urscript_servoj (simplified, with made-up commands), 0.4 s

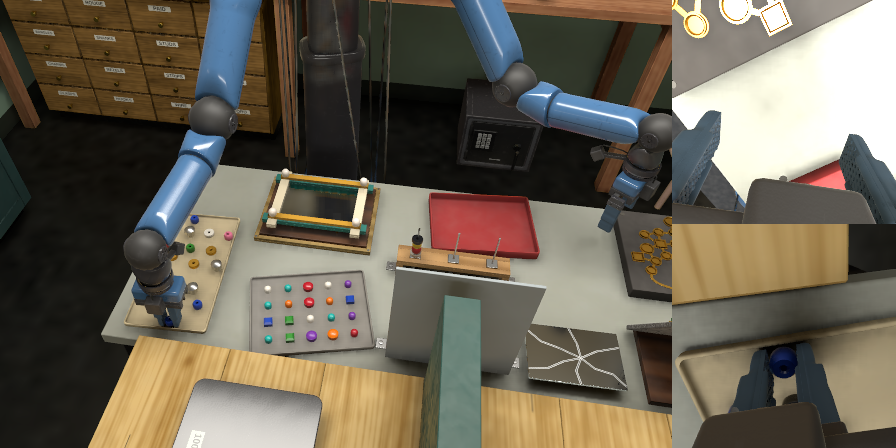R joints 27 34 50 0 -83 -12, 578 -466 20, 0 0 -100, -27 -96 0, 21. L joints 35 34 71 1 -104 0, 548 529 137, 0 0 -100, 57 -82 0, 94. Torso joints 794. Base. Camera 1338 -244 1078, -67 12 -73, 17 99 0
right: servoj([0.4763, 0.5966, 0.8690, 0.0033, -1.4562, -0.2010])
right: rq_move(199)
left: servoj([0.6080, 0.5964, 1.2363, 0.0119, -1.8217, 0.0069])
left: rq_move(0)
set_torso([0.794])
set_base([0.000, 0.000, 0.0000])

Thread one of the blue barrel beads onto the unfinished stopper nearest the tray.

right: servoj([0.4476, 0.5418, 1.0410, 0.0026, -1.5727, -0.1718])
right: rq_move(221)
left: servoj([0.6093, 0.5969, 1.2350, 0.0125, -1.8209, 0.0058])
set_base([0.000, 0.000, -0.0001])
